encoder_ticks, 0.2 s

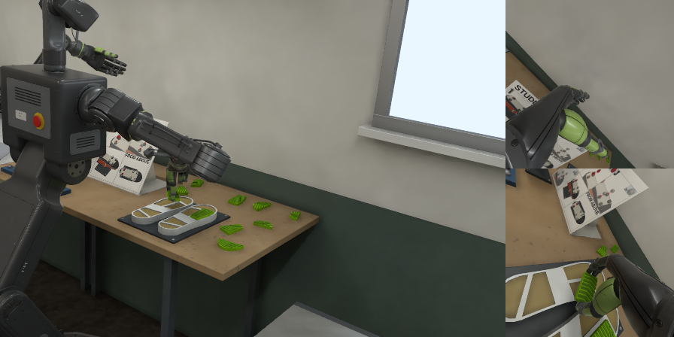R joints 36 70 -62 132 50 -48 18, 350 -184 884, 2 0 -100, 69 72 1, 61, tips 15 9 124, 23 83 125, 6 85 126, -10 43 56, -22 41 51. L joints 43 52 2 114 73 -78 108, 516 269 1263, 43 -89 -16, -78 -45 43, 96, tips 15 12 123, 21 -106 124, 4 -106 125, -13 -107 122, -28 -104 102. Torso joints 458. Base. Camera -969 -1342 1545, 80 51 -30, 56 -82 9
2456,2844,1341,3554,2612,1507,2254,61,15,9,124,23,83,125,6,85,126,-10,43,56,-22,41,51,2541,2637,2066,3343,2884,1162,3272,96,15,12,123,21,-106,124,4,-106,125,-13,-107,122,-28,-104,102,458,0,0,2048

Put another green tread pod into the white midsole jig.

2376,2864,1390,3573,2428,1453,2542,46,15,26,123,23,77,124,6,74,124,-10,43,56,-21,41,52,2541,2636,2066,3342,2883,1161,3272,96,15,12,123,21,-106,124,4,-106,125,-13,-107,122,-28,-104,102,458,0,0,2048
